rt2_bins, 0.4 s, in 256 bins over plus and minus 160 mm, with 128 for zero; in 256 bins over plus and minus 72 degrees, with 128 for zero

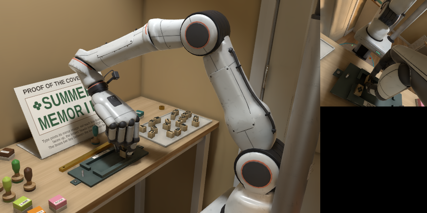R 478 86 44, -4 -1 -100, -100 -5 4, 9, tips 22 45 176, 22 87 178, 9 64 89, -15 61 79, -31 59 72. Base. Camera -209 731 571, 60 -71 -37, -75 -66 5

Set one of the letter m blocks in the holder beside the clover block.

0 127 128 126 128 128 128 255 128 125 129 128 130 128 128 128 128 128 128 128 128 128 128 128 128 128
